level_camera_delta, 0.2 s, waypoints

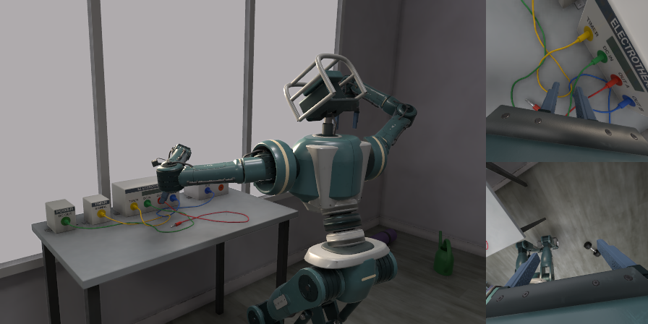R 494 197 1783, 0 100 0, 87 0 50, 110. L -312 474 1461, -37 93 2, 6 0 100, 30. Base. Camera 562, 0 21 98, 100 -2 0

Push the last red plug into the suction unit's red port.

R500500500 L522500482500467499500 B500500500
